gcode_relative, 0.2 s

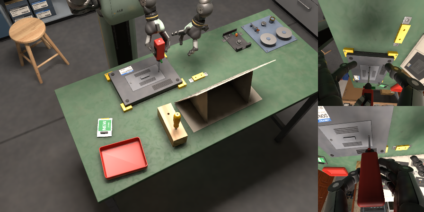R 439 20 199, 53 -2 -85, 2 100 -1, 36, tips 0 -28 145, 23 25 146, 0 25 146, -23 23 146. L 442 173 140, 0 -34 -94, 100 0 0, 65, tips 0 42 141, 23 -103 129, 0 -41 142, -23 -103 129. Base. Camera 1273 -429 1183, -47 25 -85, 46 89 1

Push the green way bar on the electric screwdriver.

T1 G91 G1 X-0.6 Y-0.7 Z-3.6 A0.0 B0.0 C0.0 S21.3
T2 G91 G1 X0.0 Y0.0 Z0.0 A0.0 B0.0 C0.0 S66.0
